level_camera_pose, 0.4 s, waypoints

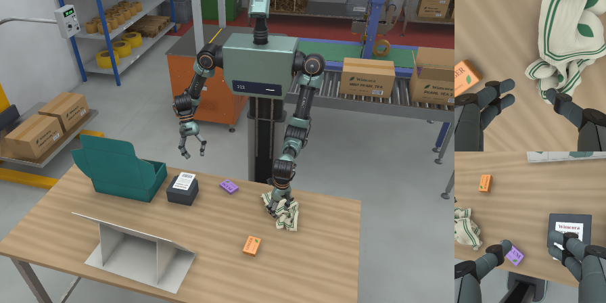R -186 1048 1318, 16 88 -45, -96 24 13, 50, tips 0 -34 146, 12 33 147, -12 33 147. L 179 1191 1096, 1 100 0, 84 0 55, 42, tips 0 30 145, 12 -29 146, -12 -29 146. Base. Camera 1297, -2 62 78, 100 4 0
R453762579516588455404524513050t500500500i500500500m500500500 L545798524501600500584500555042t500500500i500500500m500500500 B500500500

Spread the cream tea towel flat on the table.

R455762579516588455404524513051i500501500m500501500 L546798523500600500584500555042 B500502500
